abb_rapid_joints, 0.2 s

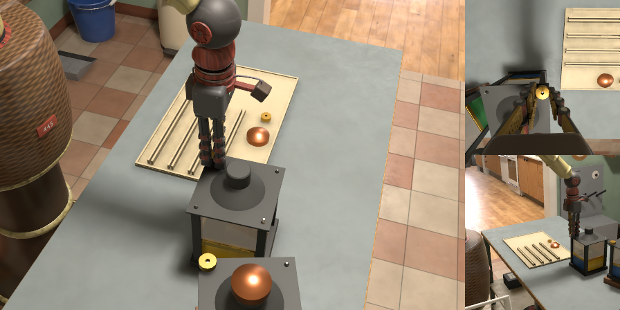R joints -1 24 28 84 0 43 168, 651 7 196, 1 0 -100, -23 97 -1, 24. Torso joints 326. Base. Camera 977 -569 881, -31 62 -72, 88 47 2
MoveAbsJ [-0.6,24.3,27.8,83.9,-0.3,42.9,167.6], vmax, fine, tool0;
g_MoveTo 23.6;
Set_torso [325.9];
Set_base [0.0,0.0,0.0];

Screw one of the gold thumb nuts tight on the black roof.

MoveAbsJ [-0.7,24.3,28.0,84.1,-0.3,42.6,169.7], vmax, fine, tool0;
g_MoveTo 35.8;
Set_base [0.1,0.0,0.0];
